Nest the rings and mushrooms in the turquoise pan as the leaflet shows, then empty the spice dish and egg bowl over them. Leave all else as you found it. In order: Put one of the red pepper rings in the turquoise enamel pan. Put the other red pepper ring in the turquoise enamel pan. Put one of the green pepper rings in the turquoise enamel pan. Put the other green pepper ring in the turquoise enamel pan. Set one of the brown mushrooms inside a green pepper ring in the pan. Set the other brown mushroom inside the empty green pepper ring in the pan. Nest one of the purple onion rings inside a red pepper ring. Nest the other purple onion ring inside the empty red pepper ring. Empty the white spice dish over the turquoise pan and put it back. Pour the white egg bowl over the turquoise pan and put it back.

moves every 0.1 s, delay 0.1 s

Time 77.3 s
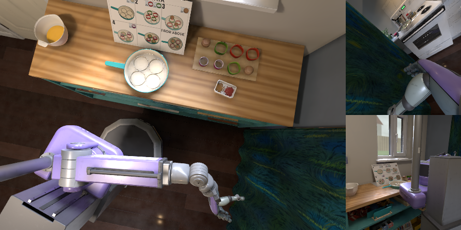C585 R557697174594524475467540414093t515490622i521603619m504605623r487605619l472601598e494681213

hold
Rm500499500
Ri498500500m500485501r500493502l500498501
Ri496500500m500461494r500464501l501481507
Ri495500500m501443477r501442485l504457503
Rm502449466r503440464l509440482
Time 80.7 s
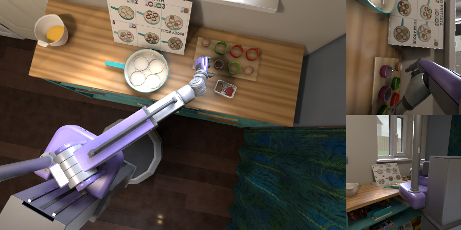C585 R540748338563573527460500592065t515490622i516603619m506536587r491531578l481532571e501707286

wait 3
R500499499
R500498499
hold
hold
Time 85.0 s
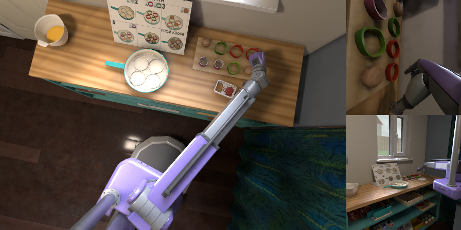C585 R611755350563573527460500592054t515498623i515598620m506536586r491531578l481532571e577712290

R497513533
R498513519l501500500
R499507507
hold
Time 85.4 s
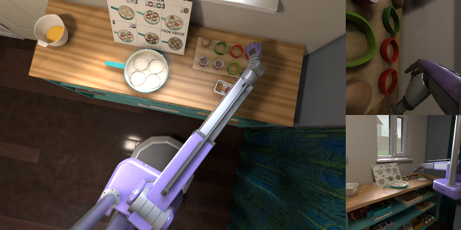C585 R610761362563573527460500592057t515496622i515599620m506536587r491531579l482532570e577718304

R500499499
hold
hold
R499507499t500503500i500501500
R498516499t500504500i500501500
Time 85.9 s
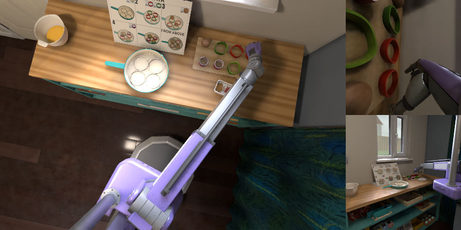C585 R610761363563573527460500592057t515496622i515599620m506536587r491531579l482532570e577719305

R498519500t500504500i500499500
R499517500t500504500i500497501
R499509499t500504500
Rt500504500i500499500
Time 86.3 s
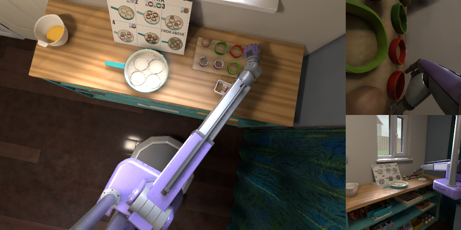C585 R609769363563573527460500592052t515500622i515598620m506536587r491531579l482532570e576725305

Rt500504500i500497501
R500499499t500503500i500496501
Rt500503500i500496501
Ri500495501
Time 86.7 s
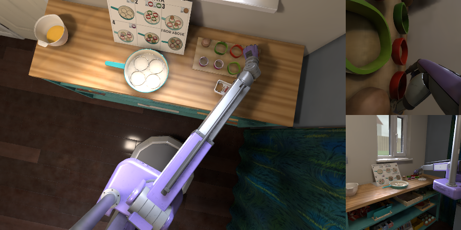C585 R609769363563573527460500592045t515505622i515594621m506536587r491531579l482532570e576726305

Rt500502500i500495501
Rt499500500i500498500r500500499
Rt500506500i500495501m500499497r500500497l501500498
Rt501511500i500491501m500498496r500499496l501499496
Rm500498496r500499496l502499496
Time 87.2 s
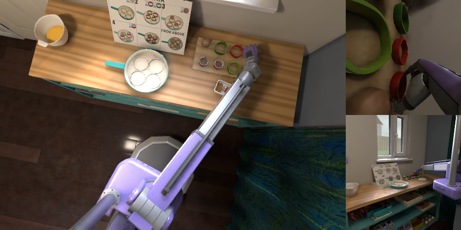C585 R609770363563573527460500592041t515506622i515590622m506535585r492531576l482532568e576726305

Rt501511499i500490501m500498496r500499496l502499496
Rt501515499i501486501m500498496r500499496l502500496
R499494499t501516498m500499496r500499496l501499496
R496484499m500499496r500499496l501499496
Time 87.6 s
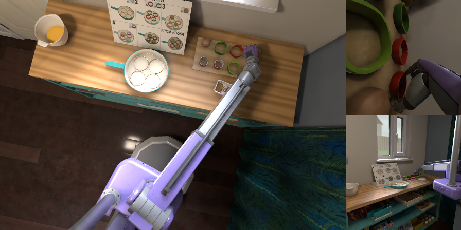C585 R609769363563573527460500592038t515508622i515589622m506533580r492530573l484531563e576726305

R488474498t500514499m500499496r500499496l500499496
R476469496500499500500m501499496r500499496
R462471494i500487501m501499496r500499496
R451478493500499500500t501514499m500499496r500500496l500501498
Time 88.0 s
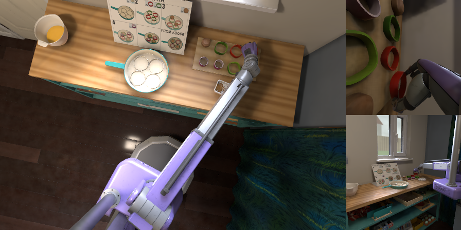C585 R602759362562573528459500591037t515508622i515588622m507532575r492528569l483530559e571718304

R445485492500499500500
R442491492m500500497r500500497
R442495492500499501500
R441497492m500501498r500500497
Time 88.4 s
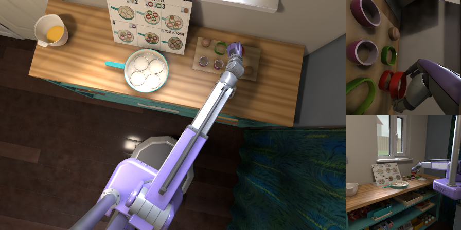C585 R579754359562573529458500591037t515508622i515588622m507531571r492528566l483531557e552712300

R442498491500499500500
R441499491500498500500
R441499491
R441499492
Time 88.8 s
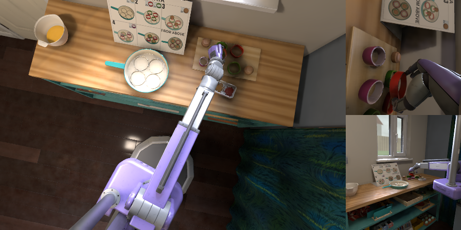C585 R555754356562573530457500590037t515508622i515588622m507532570r492528564l483531556e531711295

R442499492500499500500
R442499492
R442498492500499501500
R442498492500498501500
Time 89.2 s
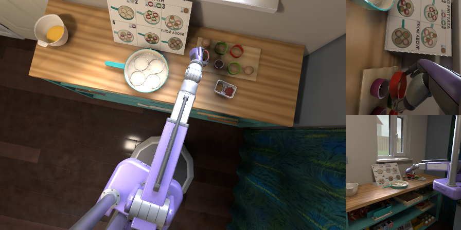C585 R527754352561573530456500590037t515508622i515588622m507532570r492528564l483531556e505711289

R442499491
R442499491
R441499491500499500500
R443500492
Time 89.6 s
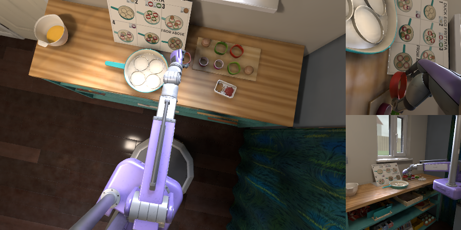C585 R506753349561573531454500589037t515508622i515588622m507532570r492528564l483531556e490711286

R442502492499498501500
R443503492
R446506492
R452511492500499500500
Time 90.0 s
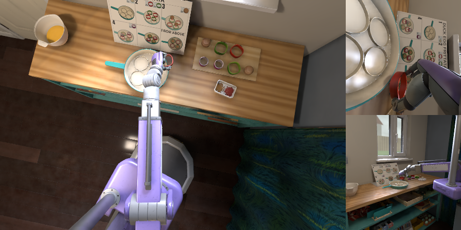C585 R482755346560573532453500588037t515508622i515588622m507532570r492528564l483531556e471711282

R463514494
R478515496
R490512498
R496506499
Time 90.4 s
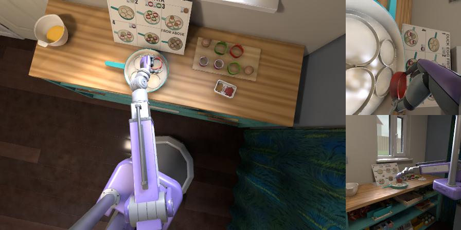C585 R468761344560573532452500588037t515508622i515588622m507532570r492528564l483531556e458717280

hold
hold
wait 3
R502499499
hold
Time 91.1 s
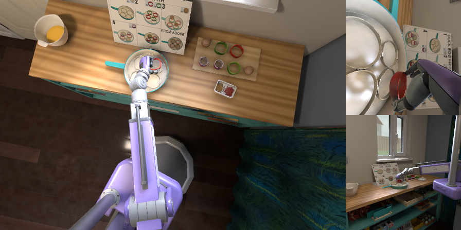C585 R468762344560573532452500588037t515508622i515588622m507532570r492528564l483531556e457717281

hold
hold
R500505500
R499512501
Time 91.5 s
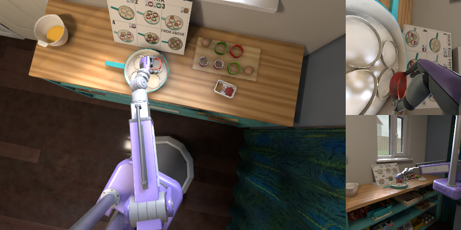C585 R468762344560573532452500588037t515508622i515588622m507532570r492528564l483531556e458717281

R499515501500499500500
R500515500
R501512500
R501510499
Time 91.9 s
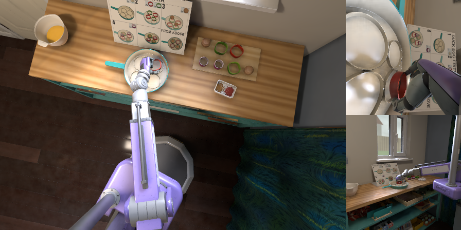C585 R468767345560573533451501587037t515508622i515588622m507532570r492528564l483531556e457722281

R500506499
hold
hold
hold
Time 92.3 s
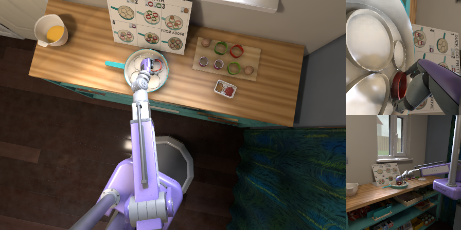C585 R468771345560573533451501587037t513508622i515588622m507532570r492528564l483531556e457724281

R501499499t502507500i500494501r500500499
R501498499t501500500i500499500r500500501
Rt500499500i500501500r499500500
R501497500r500500499
Rt499500500i500501500r500500499
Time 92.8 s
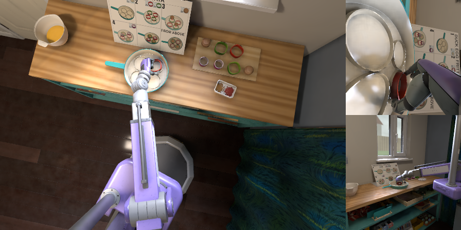C585 R468770345560573533451501587040t514506622i515590622m507532570r492528565l483531557e457724281

R501495499i500501500
R502488499t500496500i500505499m500500501r500500501
R506480500t501491500i501508498m500501508r500500504l500500502
R516474502t501491500m500501511r499502509l500500509
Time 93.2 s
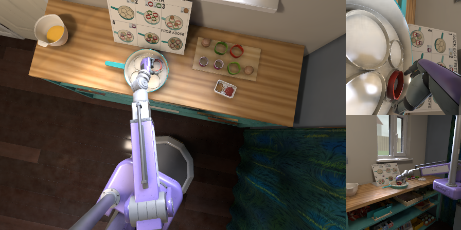C585 R468767345560573533451500587044t513503622i515593621m507532571r492528566l483531557e458722281

R527471504t501494500m500502511l499500506
R540475506m499503509r499502507l500500507
R548481508r500501503l500500502
R552488509m500502504r500501503l500502506
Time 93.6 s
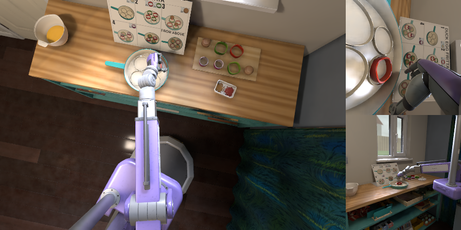C585 R481757347560573533451501587056t515496622i516598620m506535584r491530575l483531565e466714283

R553492509m500501502r500501502
R554496508501501500500l500501502
R555498508l500500502
R555499509
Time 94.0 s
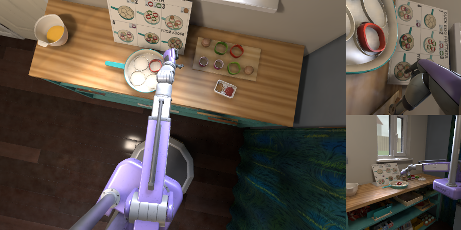C585 R503754352559573533452500588057t515496622i516598620m506536587r491532578l482532569e484711287

R554499509
R554499509
R554499508
R554499508
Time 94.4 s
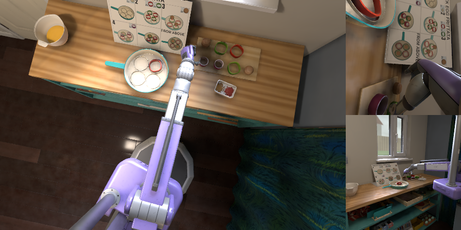C585 R525754356559573533452500588057t515496622i516598620m506536587r491532578l482532570e503711292

R554499508
R554499509
R554499509
R554499509
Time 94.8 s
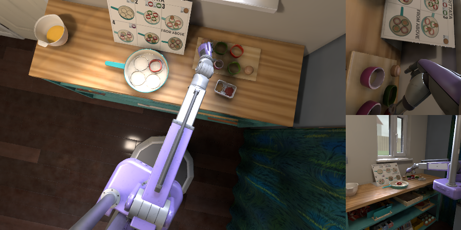C585 R547754360559573533452500588057t515496622i516598620m506536587r491532578l482532570e522712297

R553500508
R554501508
R554503508
R550506508
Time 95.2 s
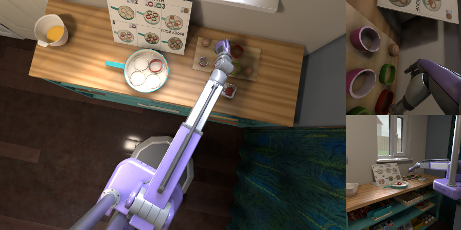C585 R570755364559573533452500588057t515496622i516598620m506536587r491532578l482532570e541712302

R543508507
R529510504
R517510501
R508506499
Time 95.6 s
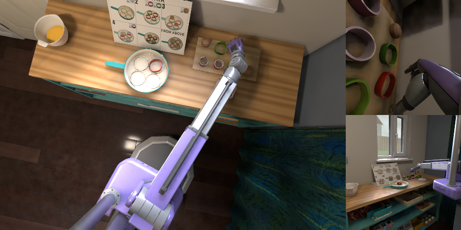C585 R585759367559573533452500588057t515496622i516598620m506536587r491532578l482532570e557716306

hold
hold
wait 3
R499498499
hold
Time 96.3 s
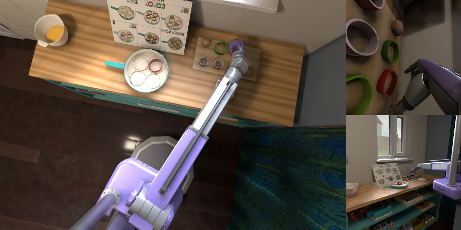C585 R587760367560573533452500588057t515496622i516598620m506536587r491532578l482532570e559717307

R499498499
hold
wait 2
R500505499t501503500i500497501
R500511499t501504500i500495501
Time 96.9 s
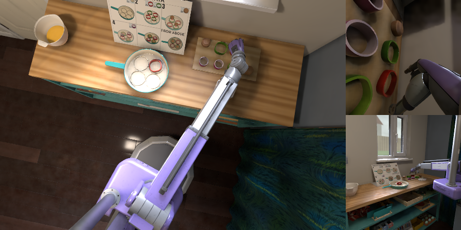C585 R586760367560573533452500588057t515496622i516598620m506536587r491532578l482532570e559717307

R499515499t500504500
R499516499t500504500i500497501
R500514499t500504500i499500500
R500511499t500504500
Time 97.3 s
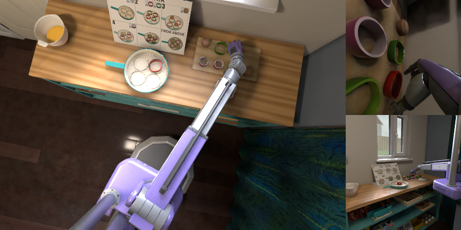C585 R586766367560573533452500588050t515500622i516593621m506536587r491532578l482532570e559723307

Rt500504500i500497501
Rt500504500i500496501
R500499499i500495501
Rt500503500i500495501
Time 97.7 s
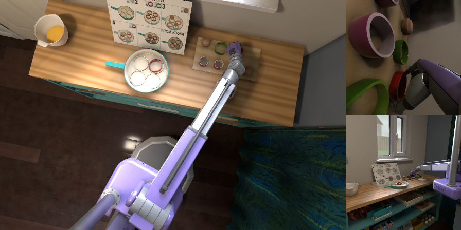C585 R586769367560573533452500588044t515505622i515591622m506536587r491532578l482532570e559725307

Rt500501500i500497500
Rt500506500i500493501m500499497r500499497l500500499
Rt501511500i501490501m500498496r500499496l501499496
Rm500498496r500499496l502499496
Rt501513500i501489501m500498496r500499496l502500496
Rt501513499i500489501m501498496r500499496l502500496
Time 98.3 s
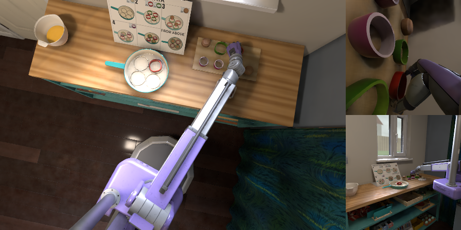C585 R586769367560573533452500588040t515506622i516588622m506535583r491531575l483531566e559725307

Rm501499496r500499496l501499496
R499494498m500499496r500499496l500499496
R497484498m500499496r500499496l500499497
R489475496m500499496r500499496l500500497
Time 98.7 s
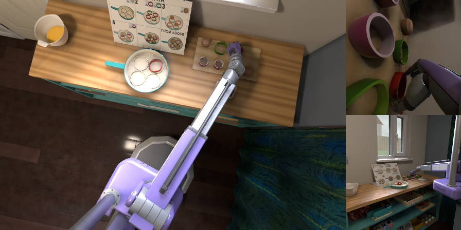C585 R586769367560573533452500588038t515506622i515586623m507533578r492530571l484530561e559725307

R477470493m500499496r500499496
R465471490m500500496r500500496
R454477487r500500496l500501499
R448484485
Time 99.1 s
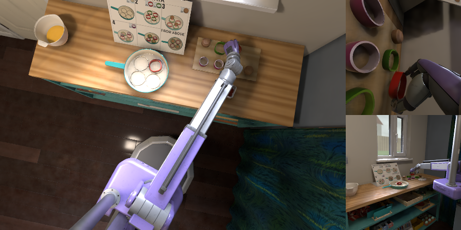C585 R577758365560573533452500588038t515506622i515586623m507532573r492528567l483530558e551716304

R446491484t500512500m500501498r500500497
R445495485
R445497485
R445498484
